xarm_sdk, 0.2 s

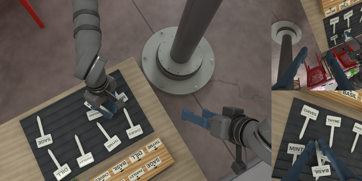R 677 28 55, 17 29 -94, 98 6 19, 9. L 541 256 218, -4 -51 -86, 63 -68 37, 53. Camera 740 194 895, -21 -17 -96, -63 78 0
right.set_servo_cartesian([677.1, 28.0, 54.6, 168.4, -16.0, 96.8])
right.set_gripper_position(60)
left.set_servo_cartesian([540.6, 256.3, 218.0, 156.8, 20.3, 34.2])
left.set_gripper_position(364)

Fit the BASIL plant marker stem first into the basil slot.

right.set_servo_cartesian([678.3, 32.4, 73.1, 156.9, -13.2, 120.8])
right.set_gripper_position(47)
left.set_servo_cartesian([552.6, 231.5, 208.4, 150.3, 32.4, 45.9])
left.set_gripper_position(282)
